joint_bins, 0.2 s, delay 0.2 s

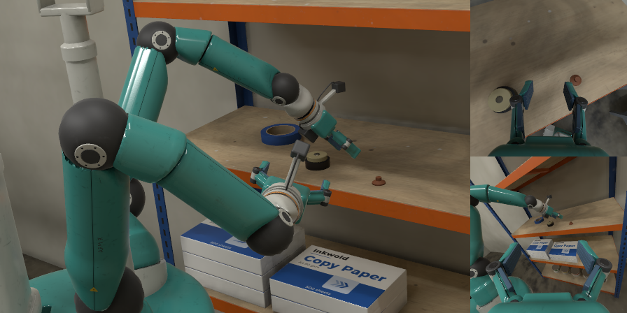R joints 9 1 138 83 65 58, 393 -66 1153, 34 94 -7, 88 -34 -33, 96. L joints 9 16 107 114 -23 57, 586 365 1023, 62 21 -76, 32 -95 0, 56. Torso joints 530. Camera 213 -1229 1653, 6 93 -36, 99 -11 -11

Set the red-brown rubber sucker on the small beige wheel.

128 128 128 128 128 128 255 122 137 123 124 127 131 148 128
